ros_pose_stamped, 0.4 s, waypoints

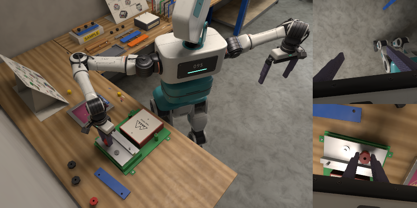R 257 -500 96, 1 0 -100, -82 -57 0, 34. L 279 349 290, 0 0 -100, 0 -100 0, 128. Base. Camera 888 -417 1026, -64 18 -75, 29 96 -2
right_pose: {position: {x: 0.2573, y: -0.5001, z: 0.0963}, orientation: {x: -0.886, y: 0.464, z: -0.004, w: 0.000}}
right_gripper: {position: 0.0337}
left_pose: {position: {x: 0.2792, y: 0.3492, z: 0.2897}, orientation: {x: 1.000, y: 0.000, z: 0.000, w: 0.000}}
left_gripper: {position: 0.1280}
base: {forward: 0.0000, left: 0.0000, turn_left: 0.000}

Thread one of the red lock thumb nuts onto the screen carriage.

right_pose: {position: {x: 0.2576, y: -0.5003, z: 0.0940}, orientation: {x: -0.886, y: 0.464, z: -0.004, w: 0.001}}
right_gripper: {position: 0.0237}
left_pose: {position: {x: 0.2793, y: 0.3492, z: 0.2893}, orientation: {x: 1.000, y: 0.000, z: 0.000, w: 0.000}}
